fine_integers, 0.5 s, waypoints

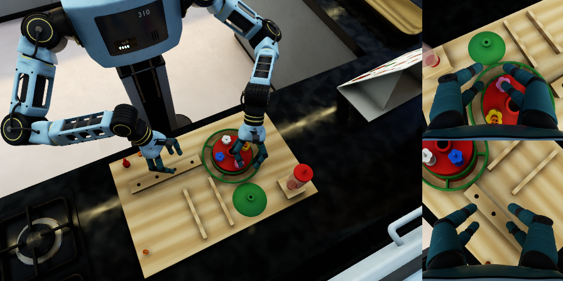R 454 -49 94, 33 35 -88, 72 -69 0, 50, tips 19 -33 131, 19 33 131, -19 33 131, -19 -33 131. L 562 178 91, 55 -32 -77, -49 -87 2, 32, tips 19 24 131, 19 -24 131, -19 -24 131, -19 24 130. Base. Camera 805 -77 880, -41 20 -89, 42 91 1
45437,-4947,9384,-26396,-11265,-6694,5017,1858,-3320,13106,1857,3317,13120,-1857,3302,13115,-1857,-3316,13090,56153,17820,9148,27034,-6941,9727,3200,1857,2439,13080,1857,-2381,13110,-1857,-2403,13082,-1857,2365,12964,0,0,0

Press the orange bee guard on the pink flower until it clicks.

42586,-7011,8299,-25157,-13415,-6212,3776,1858,-2498,13110,1857,2534,13126,-1857,2528,13121,-1857,-2541,13096,54808,19164,10837,27300,-6913,9732,3193,1857,2445,13077,1857,-2363,13159,-1857,-2352,13165,-1857,2358,13117,6,-29,2
